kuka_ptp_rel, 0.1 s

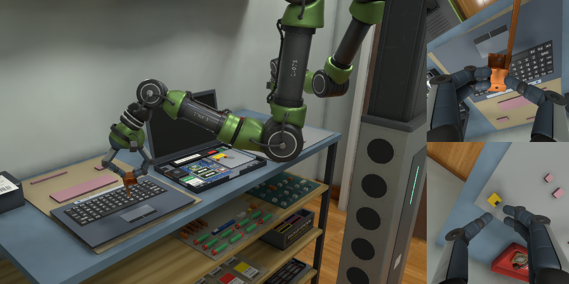R joints 26 20 77 -15 -60 -155, 586 -498 911, 1 0 -100, -67 74 -1, 18, tips 0 -18 145, 12 17 147, -12 17 147. L joints 34 -4 117 -17 -76 -155, 403 471 964, 0 0 -100, 50 86 0, 19, tips 0 18 129, 12 -17 131, -12 -17 131. Torso joints 727. Base. Camera -411 1048 1441, 62 -70 -36, -74 -67 2

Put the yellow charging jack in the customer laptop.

R: PTP_REL {A1 0.04, A2 0.13, A3 -0.23, A4 -0.06, A5 -0.11, A6 0.02}
R: GRIP(17.8)
L: GRIP(3.8)
